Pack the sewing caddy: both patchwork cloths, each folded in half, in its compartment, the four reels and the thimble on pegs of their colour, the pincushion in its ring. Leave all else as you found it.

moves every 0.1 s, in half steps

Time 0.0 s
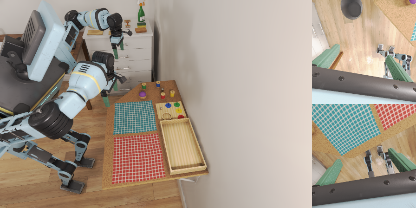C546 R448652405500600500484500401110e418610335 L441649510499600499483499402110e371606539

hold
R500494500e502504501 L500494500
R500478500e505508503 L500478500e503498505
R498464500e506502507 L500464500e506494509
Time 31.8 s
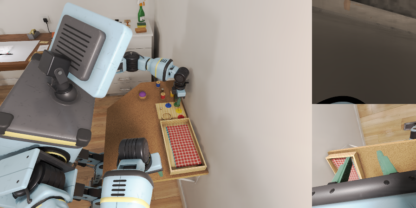C546 R500663311524597504404524486060e475613233 L539695441500600500514500401028e467636468

hold
L500500500500500500510
hold
hold
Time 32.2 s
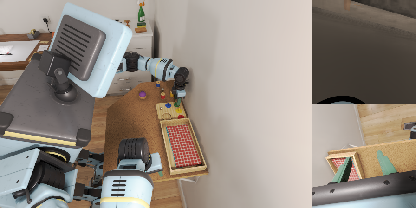C546 R500663311524597504404524486060e475613233 L539695441500600500514500401038e467636468

hold
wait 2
L500472500
L500448506500500500504e498470507
L491444531
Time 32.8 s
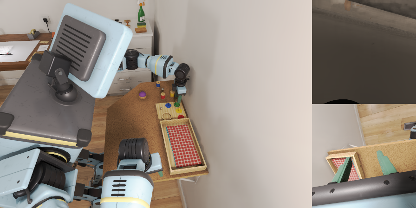C546 R500663311524597504404524486060e475613233 L539688443500600500514500401042e467633469

L484456558500500502507
L480476577
L478498584500500500503
L479508573
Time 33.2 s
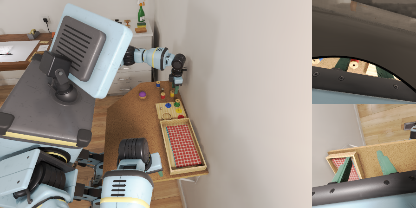C546 R500663311524597504404524486060e475614233 L534684460500600500514500401052e461631476

L486506551
L492504527
L498502509
L500500500
hold
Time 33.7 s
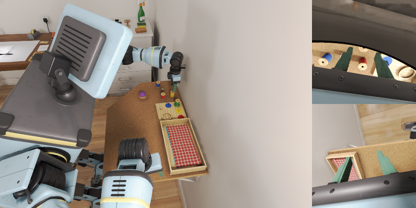C546 R500663311524597504404524486060e475614233 L533684465500600500514500401052e458632479

L500502500
L500520500e500502500
L500540502498500500497e498510500
L500546502
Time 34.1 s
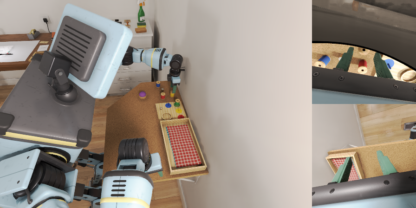C546 R500663311524597504404524486060e475614233 L533690465500600500514500401049e458633479

L500542502500500500496
L500536500
L500532500
L500518500
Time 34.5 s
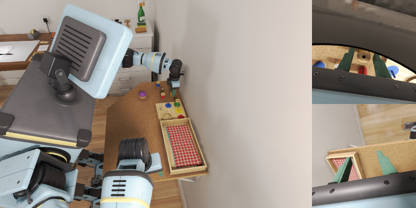C546 R500663311524597504404524486060e475614233 L533698465500600500515500401045e458637479

L500506500
hold
L500500500500500500474
hold
hold
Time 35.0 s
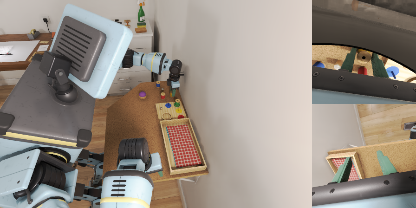C546 R500663311524597504404524486060e475614233 L533698465500600500515500401030e458637479

hold
hold
hold
L500472500
L500444498
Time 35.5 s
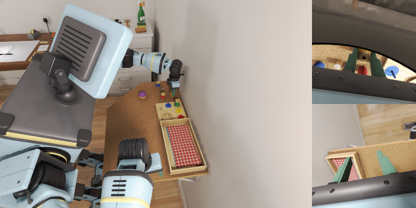C546 R500663311524597504404524486060e475614233 L533696465500600500514500401029e458636479

L501426487500498500500
L505424470
L514448441e521472478
L519480419e531484467
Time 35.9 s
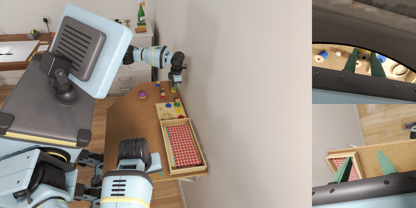C546 R500663311524597504404524486060e475614233 L534681458500600500515500401029e460630477

L520498408e537496460
L521502404e536502456
L521504404e537502451
L519508413e533504452
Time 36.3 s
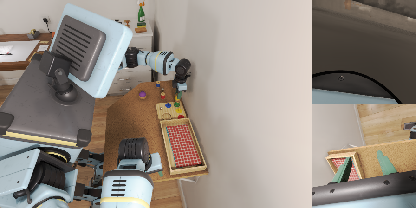C546 R500663311524597504404524486060e475613233 L539681437499600500515500401029e468629467

L513520437e524508465
L508530465
L503522487
hold
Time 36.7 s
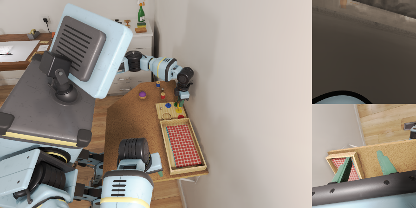C546 R500663311524597504404524486060e475614233 L540686428499600500515500401029e472632461

L500500500500500498500
hold
hold
L502508501500502500500
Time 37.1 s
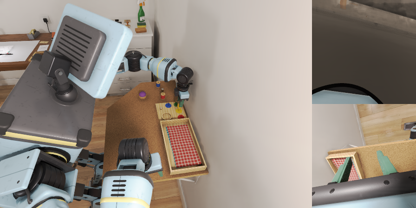C546 R500663311524597504404524486060e475614233 L541686428500600500515500401029e472632462

L504516501
L504520499
L502518500
L500518500
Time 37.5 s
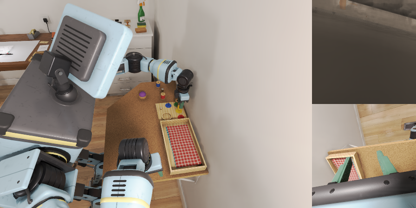C546 R500663311524597504404524486060e475614233 L541690428500600500514500401029e472634461

L500520500
L500524500
L500526500
L500516500
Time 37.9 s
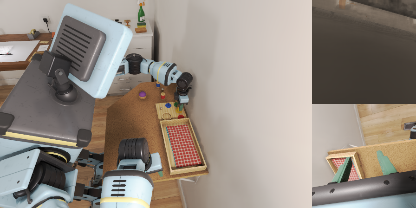C546 R500663311524597504404524486060e475614233 L541695428500600500514500401029e472636461

L500504500
hold
hold
L500500500500500500510
hold
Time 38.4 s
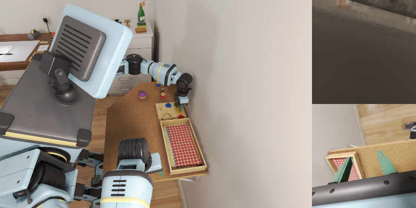C546 R500663311524597504404524486060e475614233 L541695428500600500514500401037e472637461

hold
hold
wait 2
L500472500
L497444505
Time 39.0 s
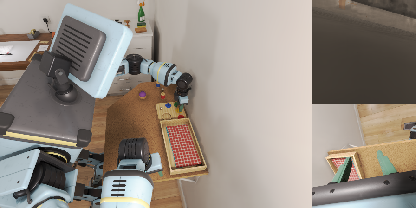C546 R500663311524597504404524486060e475614233 L541693428500600500514500401039e472636461

L485436529
L471452557500500502503e472472544
L462474578e457482558
L455494585e444496566
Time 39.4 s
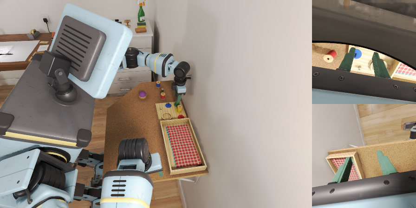C546 R500663311524597504404524486060e475614233 L536683439500600500514500401042e466630470

L453504590e443502562
L453504590500500500505e438502559
L453504590e437500555
L453504590
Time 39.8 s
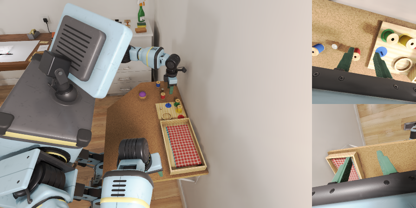C546 R500664311524597504404524486060e475614233 L525684459500600500514500401047e453631483

L453500590
L453504590500500502504
L453504590
L456504587
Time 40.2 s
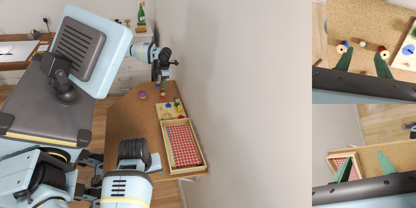C546 R500663311524597504404524486060e475614233 L515684479500600500514500401051e440631492

L462504571e458494521
L472502552
L485500529
L494500510
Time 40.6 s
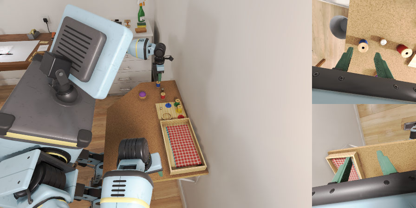C546 R500663311524597504404524486060e475614233 L509684490500600500514500401051e432631495

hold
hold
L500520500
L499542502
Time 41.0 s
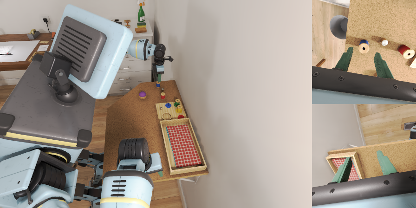C546 R500663311524597504404524486060e475614233 L509687491500600500514500401051e432631495

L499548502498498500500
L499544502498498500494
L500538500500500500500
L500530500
